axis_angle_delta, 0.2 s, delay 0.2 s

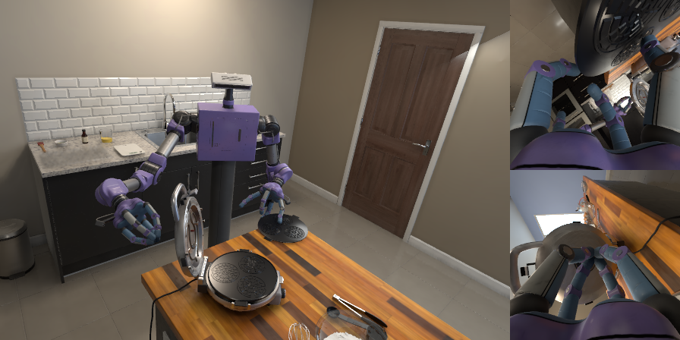R 899 -355 208, 74 62 -26, -59 43 -68, 5, tips 0 -14 179, 11 -2 179, -1 11 179, -11 -2 179. L 489 134 32, 61 -55 -57, 68 74 0, 195, tips 0 110 179, 49 0 179, 0 -118 175, 7 0 165. Camera 1818 -273 873, -89 23 -40, 21 97 10

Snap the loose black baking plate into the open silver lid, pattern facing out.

right position: 0.0 0.0 0.0; gripper: 0.0; thumb: 0.0 0.3 -0.2; index: -0.4 0.0 -0.2; middle: 0.0 -0.3 -0.2; ring: 0.4 -0.1 -0.2
left position: 2.9 0.3 -0.8; rotation: -0.26 -0.32 0.91 12.9; thumb: 0.0 0.0 0.0; index: 0.1 0.0 0.0; middle: 0.0 0.1 0.0; ring: 0.0 0.0 0.0
